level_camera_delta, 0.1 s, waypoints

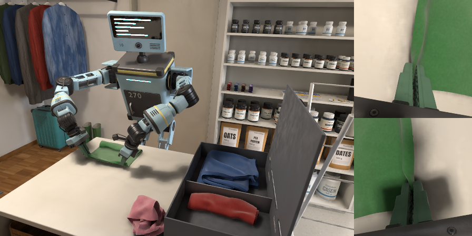R -460 631 1102, 44 89 -7, -31 8 -95, 4. L -255 631 1032, -40 89 20, 30 -8 95, 4. Base. Camera 1467, 1 35 94, 100 -4 0

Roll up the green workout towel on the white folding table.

R504461518500501501498 L504465516500500501499 B500501501
